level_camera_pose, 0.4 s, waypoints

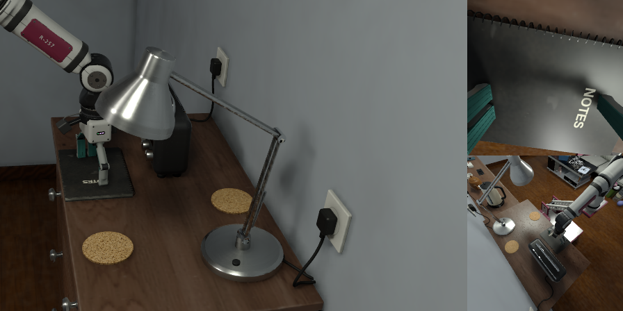R -227 794 1252, 0 100 0, 47 0 -88, 120. Camera 806, 6 49 87, 99 -13 0
R443698563500600500547500412120

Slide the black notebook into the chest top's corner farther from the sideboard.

R439699582500600500547500412120
